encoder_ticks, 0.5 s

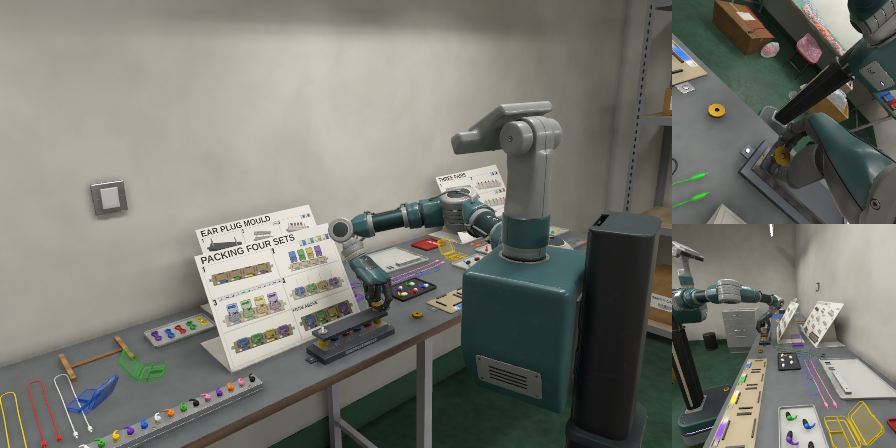R joints 99 41 -109 77 122 -108 -140, 499 -222 84, 1 0 -100, -100 7 -1, 21, tips 15 28 125, 24 63 125, 7 65 125, -10 40 63, -21 40 57. Torso joints 603. Base. Camera -186 807 668, 60 -75 -27, -79 -61 -5
3174,2511,813,2924,3438,820,454,21,15,28,125,24,63,125,7,65,125,-10,40,63,-21,40,57,603,0,0,2048

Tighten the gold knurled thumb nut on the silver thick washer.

3191,2663,804,2997,3573,1096,917,6,17,47,119,22,55,123,6,58,122,-10,41,58,-21,40,54,603,0,0,2048
